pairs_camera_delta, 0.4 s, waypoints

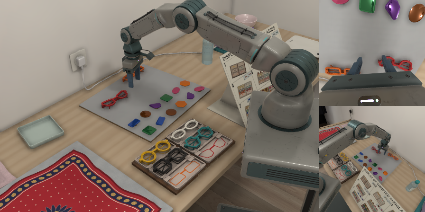R -110 -111 1627, 2 81 59, -38 55 -74, 58. Base. Camera 1719, -2 -81 -59

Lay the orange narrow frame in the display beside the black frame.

position x=-1 y=+0 z=+4 rotation rx=-0.3 ry=+0.1 rz=-0.1 | base forward=+87 left=-6 turn_left=-7.9
